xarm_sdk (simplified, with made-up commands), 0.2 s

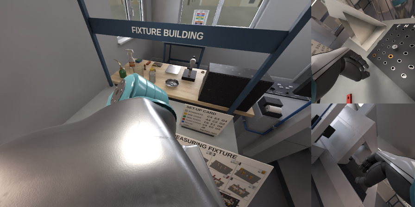R 499 -276 448, 56 0 -83, 83 0 56, 26, tips 15 26 125, 24 67 125, 6 67 126. L 89 477 67, 0 0 -100, -73 68 0, 8, tips 15 -34 125, 24 -57 126, 6 -57 125. Base. Head 80 46. Camera 31 80 733, 12 69 -71, 99 -17 0
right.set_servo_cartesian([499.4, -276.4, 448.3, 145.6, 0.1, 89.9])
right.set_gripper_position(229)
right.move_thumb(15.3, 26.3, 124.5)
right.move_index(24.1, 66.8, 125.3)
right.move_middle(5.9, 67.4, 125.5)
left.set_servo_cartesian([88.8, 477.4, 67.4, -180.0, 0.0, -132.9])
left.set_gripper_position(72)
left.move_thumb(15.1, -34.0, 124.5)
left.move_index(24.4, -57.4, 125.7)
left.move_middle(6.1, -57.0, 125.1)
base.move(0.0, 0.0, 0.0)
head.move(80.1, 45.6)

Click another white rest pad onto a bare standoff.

right.set_servo_cartesian([499.3, -276.4, 448.4, 145.6, 0.3, 89.8])
right.move_thumb(15.5, 26.4, 124.5)
right.move_index(24.1, 66.9, 125.3)
right.move_middle(5.9, 67.5, 125.5)
left.set_servo_cartesian([42.9, 447.7, 73.4, -179.9, -0.1, -133.9])
left.set_gripper_position(0)
left.move_thumb(15.9, -42.1, 122.3)
left.move_index(23.5, -53.3, 123.9)
left.move_middle(6.0, -54.0, 123.7)
base.move(-0.1, 0.2, 0.0)
head.move(79.9, 45.6)
